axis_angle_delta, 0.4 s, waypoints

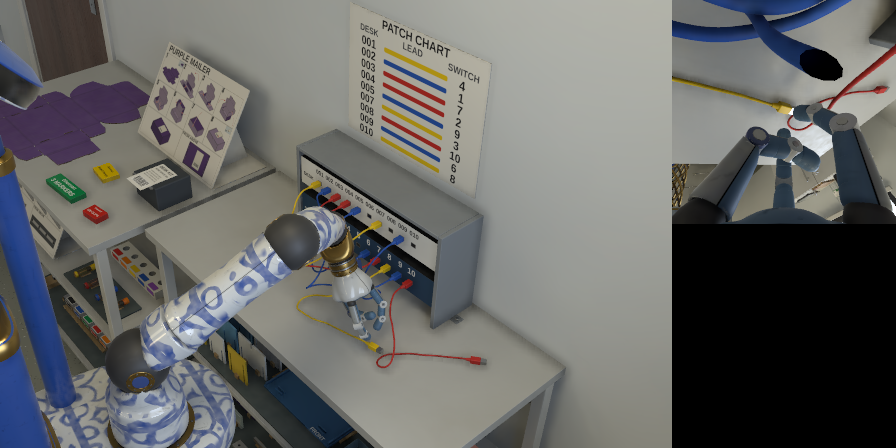R 570 38 46, 15 -39 -91, 31 -85 42, 31, tips 0 28 102, 19 10 146, -18 10 147. Base. Camera -183 -1025 1291, 43 68 -59, 85 -53 0

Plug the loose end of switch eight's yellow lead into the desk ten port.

position: -0.1 -0.3 -3.3; rotation: -0.71 -0.24 -0.67 4.0; thumb: 0.0 0.0 0.0; index: 0.0 0.0 0.0; middle: 0.0 0.0 0.0
base: 0.0 0.0 0.0
